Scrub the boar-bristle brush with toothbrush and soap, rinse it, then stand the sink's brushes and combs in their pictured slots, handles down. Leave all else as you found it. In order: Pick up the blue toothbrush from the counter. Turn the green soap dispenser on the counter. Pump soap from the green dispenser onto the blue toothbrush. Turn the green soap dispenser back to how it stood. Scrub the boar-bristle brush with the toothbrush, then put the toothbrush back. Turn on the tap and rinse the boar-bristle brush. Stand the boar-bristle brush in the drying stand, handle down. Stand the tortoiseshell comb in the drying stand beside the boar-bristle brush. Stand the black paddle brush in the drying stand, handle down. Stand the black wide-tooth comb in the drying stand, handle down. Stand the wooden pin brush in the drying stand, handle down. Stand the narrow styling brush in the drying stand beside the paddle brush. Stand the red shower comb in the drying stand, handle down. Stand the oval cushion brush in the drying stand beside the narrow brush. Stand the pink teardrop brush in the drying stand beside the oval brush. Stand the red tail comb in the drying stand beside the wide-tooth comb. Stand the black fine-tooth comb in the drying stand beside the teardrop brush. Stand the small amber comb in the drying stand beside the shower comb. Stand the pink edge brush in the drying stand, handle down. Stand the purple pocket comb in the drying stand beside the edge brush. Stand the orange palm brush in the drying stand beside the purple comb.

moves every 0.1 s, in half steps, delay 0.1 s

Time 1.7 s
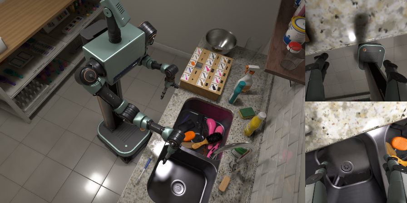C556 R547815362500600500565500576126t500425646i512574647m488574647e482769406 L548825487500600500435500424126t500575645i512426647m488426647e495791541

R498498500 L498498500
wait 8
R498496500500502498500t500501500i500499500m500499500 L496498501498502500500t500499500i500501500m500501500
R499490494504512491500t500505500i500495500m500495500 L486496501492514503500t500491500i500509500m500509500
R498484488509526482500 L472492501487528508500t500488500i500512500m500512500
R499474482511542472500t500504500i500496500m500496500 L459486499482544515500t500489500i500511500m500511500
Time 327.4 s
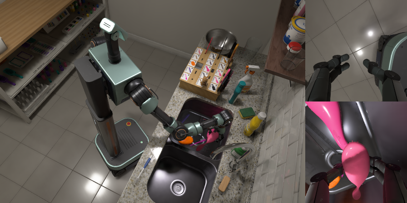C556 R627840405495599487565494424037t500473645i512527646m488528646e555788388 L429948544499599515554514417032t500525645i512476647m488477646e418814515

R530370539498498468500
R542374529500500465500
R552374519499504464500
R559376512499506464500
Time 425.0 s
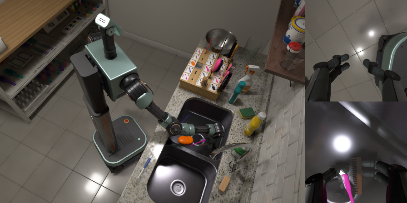C556 R624869402500600500521500402022t500478630i512518631m488518631e548789396 L423948552499599515554513417032t500525645i512476647m488477646e412814524

Rt500504500i500495500m500495500
Rt500504500i500495500m500495500
Rt500504500i500495500m500495500
Rt500500499i500499499m500499499
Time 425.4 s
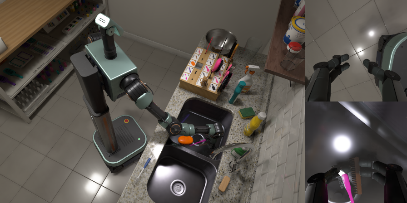C556 R624869402500600500521500402014t500482631i512513631m488514631e548789396 L423948552499599515554513417032t500525645i512476647m488477646e412814524

R498500500t500504497i500496498m500496498
R498502500t500508495i500493496m500493496
Rt500510495i500492496m500492496
hold
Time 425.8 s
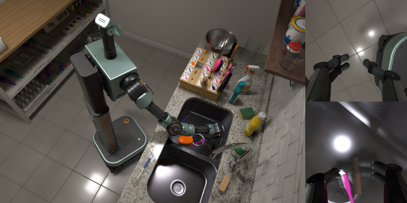C556 R624869402500600500522500402014t500481630i512513631m488513631e548789396 L423948552499599515554513417032t500525645i512476647m488477646e412814524

R498502500
hold
hold
hold
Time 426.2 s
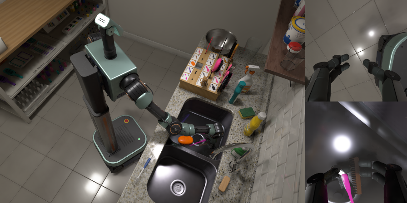C556 R624869402500600500522500402014t500481630i512513631m488513631e548789396 L423948552499599515554513417032t500525645i512476647m488477646e412814524

hold
hold
hold
hold
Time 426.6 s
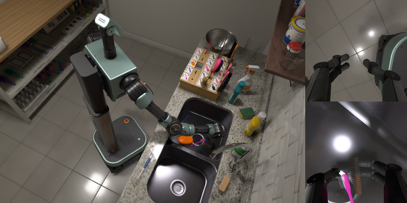C556 R624869402500600500522500402014t500482630i512513631m488513631e548789396 L423948552499599515554513417032t500525645i512476647m488477646e412814524

hold
hold
hold
hold
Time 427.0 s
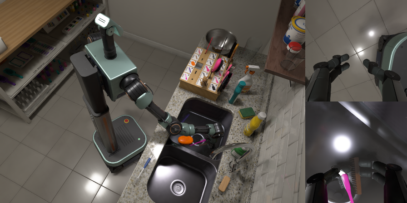C556 R624869402500600500522500402014t500481630i512513631m488513631e548789396 L423948552499599515554513417032t500525645i512476647m488477646e412814524

hold
hold
hold
hold
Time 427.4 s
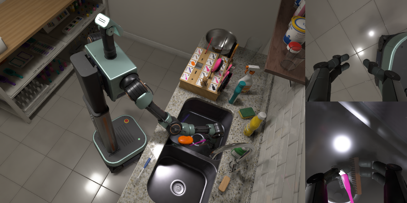C556 R624869402500600500522500402014t500481630i512513631m488513631e548789396 L423948552499599515554513417032t500525645i512476647m488477646e412814524

hold
R498492500
R498484500
R498462500
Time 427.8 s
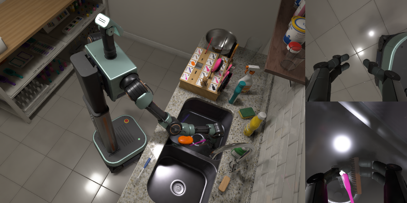C556 R624868402500600500522500402014t500482630i512513631m488513631e548789396 L423948552499599515554513417032t500525645i512476647m488477646e412814524

R498442502
R503414518493498493500
R509396537485498486500
R517382548480500481500
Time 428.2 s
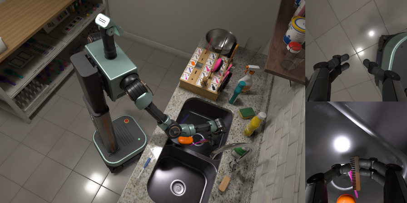C556 R625855404503600497522496403014t500482631i512513631m488513631e546788391 L423948552499599515554514417032t500525645i512476647m488477646e412814524

R525374548482506479500
R532368543486510476500
R535368536487512474500
R536370530491516471500
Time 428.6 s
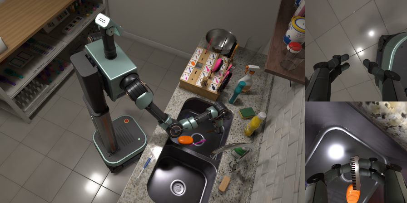C556 R631829413518597484516481403014t500482631i512513631m488513631e548786391 L423948552499599515554513417032t500525645i512476647m488477646e412814524

R536370530495518470500
R535368526497518470500
R533366526498518468500
R531366523500520465500
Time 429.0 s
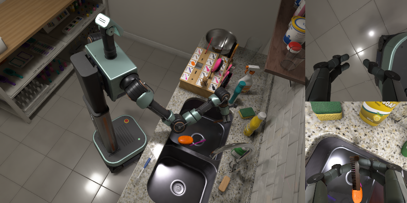C556 R640803418536590477499475403014t500482631i512513631m488513631e553783397 L423948552499599515554514417032t500525645i512476647m488477646e412814524

R528368521501522463500
R526366520503522463500
R524366518505522462500
R520366519505522462500
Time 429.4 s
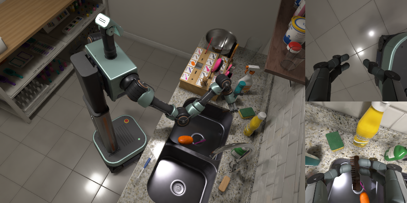C556 R646776422554579471479480404014t500482631i512513631m488513631e560778406 L423948552499599515554513417032t500525645i512476647m488477646e412814524

R515364518506524464500
R511366516508524464500
R507370515508522464500
R504386513506518468500
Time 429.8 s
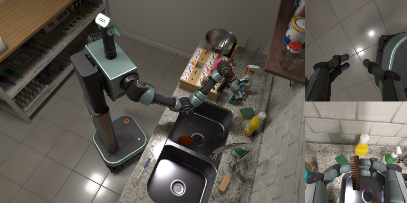C556 R650748426567565464459492409014t500482631i512513631m488513631e566771419 L423948552499599515554513417032t500525645i512476647m488477646e412814524

R500414510506514477500
R499452504504508487500
hold
R500498498
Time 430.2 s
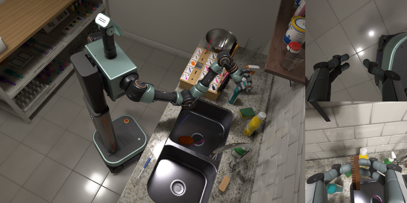C556 R651733428572557461451501413014t500482631i512513631m488513631e568764428 L423948553499599515554513417032t500525645i512476647m488477646e412814524

hold
B500501501
B501506509
R496498501 B504516523
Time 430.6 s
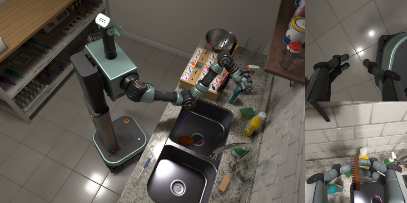C556 R651733428572557461451501413014t500482631i512513631m488513631e568764428 L423948553499599515554514417032t500525645i512476647m488477646e412814524

B506528540
B508538554
B508545565
B509549571
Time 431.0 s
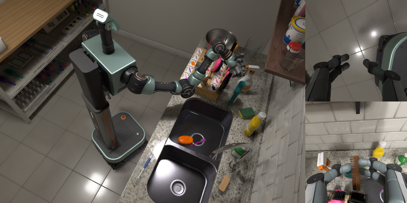C556 R649734465576557470463501407014t500482631i512513631m488513631e567764450 L407948560497599515564514424032t500525645i512476647m488477646e402814530

B509551573
B508547569
B507540559
B506532548
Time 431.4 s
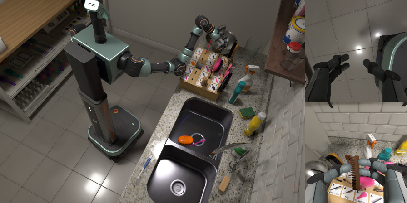C556 R634733525581557486482501402014t500482631i512513631m488513631e558764493 L378948569494599514578513438032t500525645i512476647m488477646e379814537

B505521532
B502510516
hold
hold
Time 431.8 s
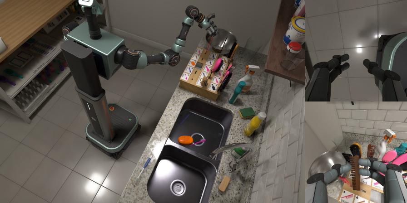C556 R625733547582557492490501401014t500482631i512513631m488513631e550764514 L367949571493599513582513445032t500525645i512476647m488477646e368814539

hold
hold
hold
hold
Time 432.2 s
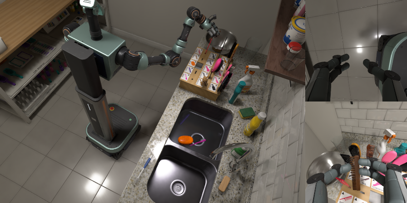C556 R626733545582557492490501401014t500482631i512513631m488513631e550764513 L367948570493599513582513445032t500525645i512476647m488477646e368814539

hold
hold
R493520497498510490500
R483544497494520479500
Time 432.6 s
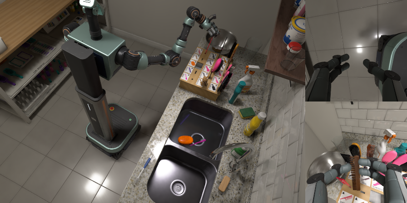C556 R626733545582557492489501401014t500482631i512513631m488513631e550764513 L367948570493599513582513445032t500525645i512476647m488477646e368814539

R473572497490528465500
R466584492488532455500
R459596487485532450500
R456596484485530450500
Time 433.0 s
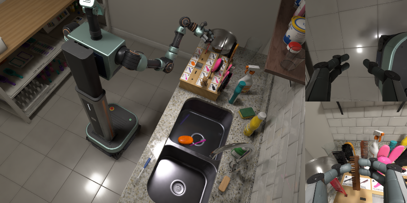C556 R621748544590533471470499405014t500482631i512513631m488513631e540781513 L367948570493599513582513445032t500525645i512476647m488477646e368814539

R459594485484522454500
R465584486485516462500
R480564489489508475500
R493542493496504491500
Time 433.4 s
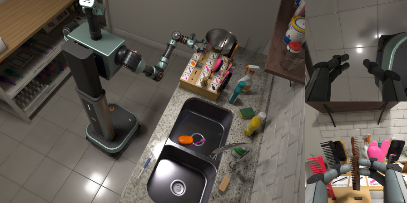C556 R613766541590502456456500410014t500482631i512513631m488513631e523799508 L367948570493599513582513445032t500525645i512476647m488477646e368814539

R499520496
hold
hold
hold
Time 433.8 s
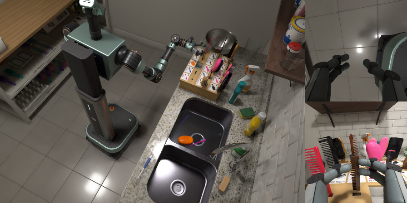C556 R613770541590500456456500410014t500482631i512513631m488513631e520801506 L367948570493599513582513445032t500525645i512476647m488477646e368814540

hold
R500502500
R500506500
R498510500
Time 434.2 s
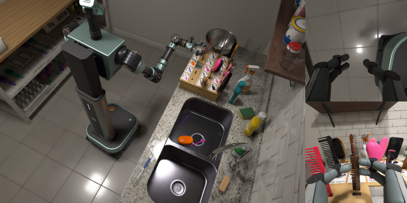C556 R613771541590501456456500410014t500482631i512513631m488513631e521801506 L367948570493599513582513445032t500525645i512476647m488477646e368814540

R498510498500502498500
R500510498
R500510498
R500510498
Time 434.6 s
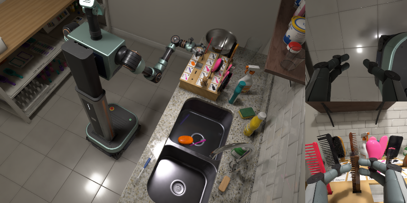C556 R613773541589500455455500411014t500482631i512513631m488513631e520801506 L367948570493599513582513445032t500525645i512476647m488477646e368814539

R498512498
R498510498
R498510498
hold
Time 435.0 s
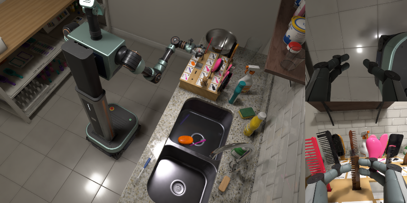C556 R613775541589500455455500411014t500482631i512513631m488513631e519802506 L367948570493599513582513445032t500525645i512476647m488477646e368814539

hold
hold
R500512498
R500526498500500502500
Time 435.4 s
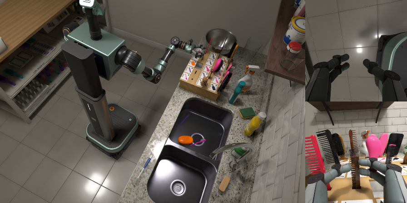C556 R613776541589500455455500411014t500482631i512513631m488513631e519802505 L367948570493599513582513445032t500525645i512476647m488477646e368814539

R500534500494500503500
R500530502491500504500
R500526502491500506500
R500520502493500505500t500508496i500494497m500494497
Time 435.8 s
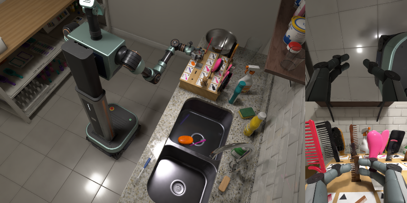C556 R614782542589500455455496411014t500482631i512513631m488513631e518803505 L367948570493599513582513445032t500525645i512476647m488477646e368814540

R500510500t500503499i500498499m500498499
Rt500499500i500501500m500501500
Rt500497500i500502500m500502500
Rt500496500i500504500m500504500
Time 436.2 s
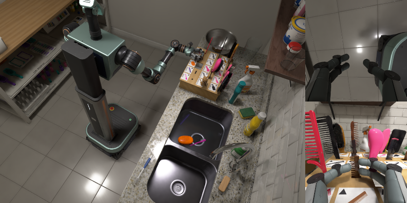C556 R614785542589500455455492411014t500481631i512513631m488513631e518803505 L367948570493599513582513445032t500525645i512476647m488477646e368814540

Rt500493500i500509500m500509500
Rt500497499
Rt500499499
Rt500501499i500502499
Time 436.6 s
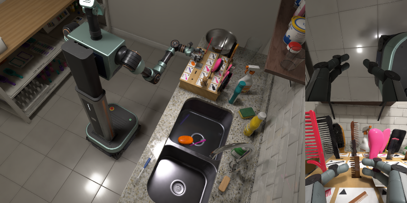C556 R614785542589501455455492411028t500476630i512521631m488521631e518803505 L367948570493599513582513445032t500525645i512476647m488477646e368814540

hold
Rt500501500
hold
hold
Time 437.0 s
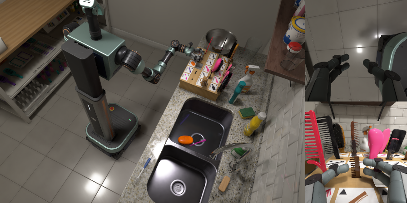C556 R614785542589501455455492411028t500477630i512522630m488522631e518803505 L367948570493599513582513445032t500525645i512476647m488477646e368814540

hold
hold
hold
R500500498
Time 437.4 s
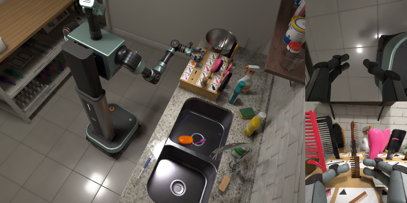C556 R614785542589500455455492411027t500477630i512522630m488522631e518803505 L367948570493599513582513445032t500525645i512476647m488477646e368814540

hold
hold
hold
R485496505
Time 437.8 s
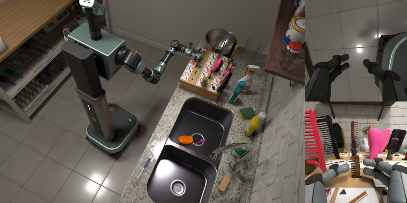C556 R614785542589501455455492411027t500477630i512522630m488522631e518803505 L367948570493599513582513445032t500525645i512476647m488477646e368814540

R472492511
R461478519496500503500
R462460523493498507500t500497500i500503501m500502500
R476430527489496520500
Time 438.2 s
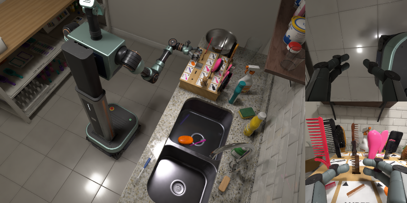C556 R609783545589501455455490411028t500477630i512522630m488522631e515804507 L367948570493599513582513445032t500525645i512476647m488477646e368814540

R499408527489492530500i500502500
R525396528495482538500
R545402524501474540500
R556412518508470541500
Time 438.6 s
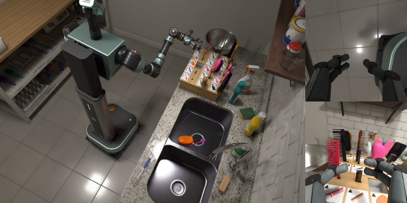C556 R610765551591519463467477408032t500474630i512524631m488524631e518798516 L367948570493599513582513445032t500525645i512476647m488477646e368814540

R555428512511466541500
R552436507513464540500
R543442500513462538500
R532452496512468530500
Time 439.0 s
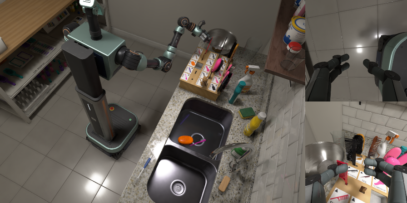C556 R621751554587547486496479402032t500474630i512524631m488524631e537782516 L367948570493599513582513445032t500525645i512476647m488477646e368814540

R519464494508474523500
R508482497504484513500
hold
hold
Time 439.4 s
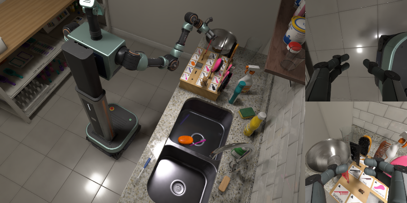C556 R625746554581559502514485402032t500474630i512524631m488524631e548772511 L367948570493599513582513445032t500525645i512476647m488477646e368814539

hold
B500499499
B498496491
B495489477
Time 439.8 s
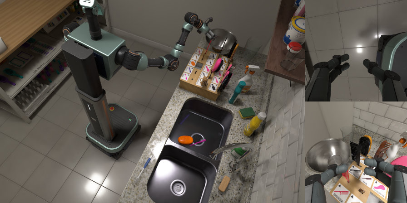C556 R625746554581559502514485402032t500474630i512524631m488524631e548772510 L368948570493599513582513445032t500525645i512476647m488477646e368814539

B491481460
B488474446
B485469435
B484466428
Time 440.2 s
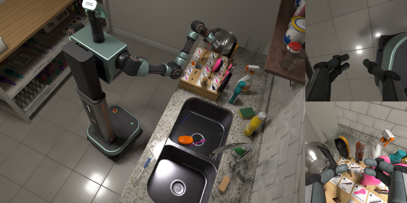C556 R635746521580559492501485401032t500474630i512524631m488524631e552772492 L382948569495599514575513435032t500525645i512476647m488477646e377814539

B484466427
B485467430
B486471438
B489478452
